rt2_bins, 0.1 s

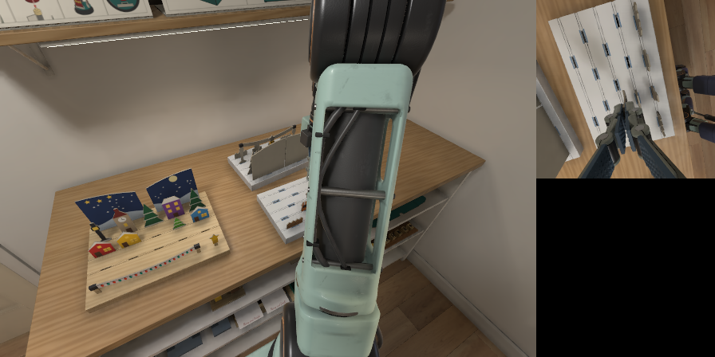R 416 -266 148, 0 1 -100, -100 -1 0, 2. Base. Head -27 43. Camera -6 97 636, 66 -33 -68, -45 -89 0

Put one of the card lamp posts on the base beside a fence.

0 126 109 128 128 128 128 255 128 128 128 128 128
